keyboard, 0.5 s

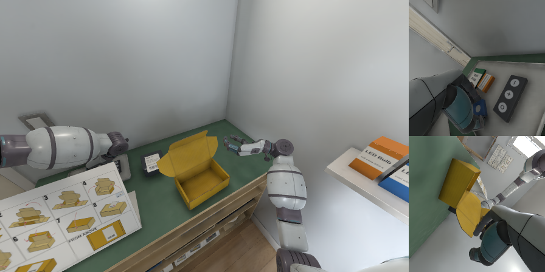R 135 468 564, -66 -1 75, -75 -7 -66, 32, tips 21 31 153, 30 84 154, 6 84 154. L -532 624 427, -5 97 -24, 99 7 9, 38, tips 20 -23 153, 30 -80 157, 6 -83 153. Base. Camera 1531, 0 62 78, 100 0 0

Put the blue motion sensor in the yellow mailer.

R> x1 L> r29 x15
